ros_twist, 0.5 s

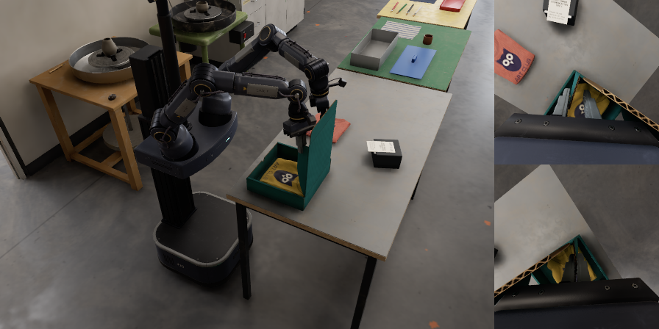R 609 -99 283, 18 -10 -98, -50 -86 0, 3. L 613 117 283, 19 10 -98, 47 -88 0, 24. Base. Camera 1048 -1210 1221, -40 65 -65, 87 49 -4

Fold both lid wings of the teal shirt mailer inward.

right_twist: {linear: {x: -0.007, y: -0.019, z: 0.000}, angular: {x: 0.00, y: 0.00, z: 0.50}}
right_gripper: {position: 0.032}
left_twist: {linear: {x: -0.007, y: 0.018, z: 0.000}, angular: {x: 0.00, y: 0.00, z: -0.49}}
left_gripper: {position: 0.030}
cmd_vel: {linear: {x: 0.000, y: 0.000}, angular: {z: 0.000}}
